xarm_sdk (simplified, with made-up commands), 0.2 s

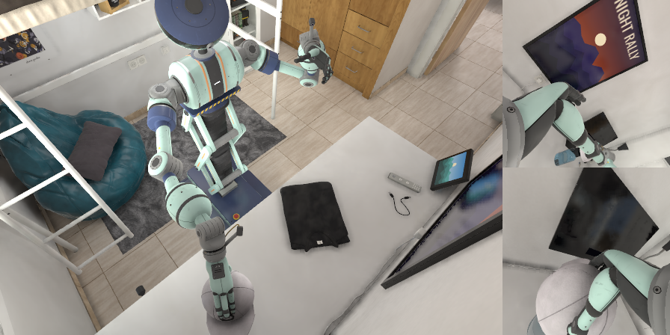R 798 -475 373, 14 -8 -99, 86 -49 16, 96, tips 15 -17 120, 21 108 123, 4 116 119, -13 116 116. L 472 189 662, 27 -96 10, -96 -25 13, 96, tips 15 12 123, 21 -106 124, 4 -106 125, -13 -107 122. Camera 983 -512 1288, -44 35 -83, 65 76 -2
right.set_servo_cartesian([797.9, -475.1, 373.3, 171.0, -0.1, 60.1])
right.set_gripper_position(850)
right.move_thumb(15.1, -16.5, 119.8)
right.move_index(21.0, 107.9, 123.3)
right.move_middle(3.9, 115.9, 118.5)
right.move_ring(-12.7, 115.8, 116.1)
left.set_servo_cartesian([472.0, 188.8, 662.1, 50.4, -80.6, 54.7])
left.set_gripper_position(850)
left.move_thumb(15.1, 12.0, 123.1)
left.move_index(21.1, -105.6, 124.2)
left.move_middle(4.0, -106.2, 125.3)
left.move_ring(-12.5, -106.9, 121.5)

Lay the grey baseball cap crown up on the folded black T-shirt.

right.set_servo_cartesian([798.1, -474.4, 384.9, 170.9, -0.1, 60.2])
right.move_thumb(14.6, -8.8, 121.8)
right.move_index(20.8, 100.8, 125.2)
right.move_middle(3.9, 113.9, 119.5)
right.move_ring(-12.7, 115.3, 115.7)
left.set_servo_cartesian([471.8, 188.6, 662.0, 49.7, -80.6, 55.4])
